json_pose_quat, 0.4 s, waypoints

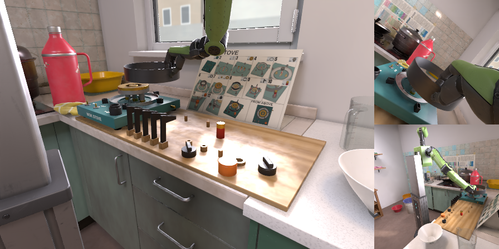R 326 -544 991, 53 11 -84, 81 22 54, 0, tips 15 41 124, 20 55 125, 4 53 126, -13 59 121. Base. Camera -391 -126 1097, 77 -53 -35, -57 -82 -2
{"arm": {"position": [0.326, -0.544, 0.991], "rotation": [0.184, 0.586, 0.760, 0.212], "gripper": 0.000, "thumb": [0.015, 0.041, 0.124], "index": [0.020, 0.055, 0.125], "middle": [0.004, 0.053, 0.126], "ring": [-0.013, 0.059, 0.121]}, "base": [0.000, 0.000, 0.000]}

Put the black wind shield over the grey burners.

{"arm": {"rotation": [0.187, 0.584, 0.760, 0.216], "thumb": [0.015, 0.065, 0.113], "index": [0.020, 0.041, 0.119], "middle": [0.005, 0.046, 0.122], "ring": [-0.013, 0.056, 0.120]}, "base": [0.000, 0.000, 0.134]}
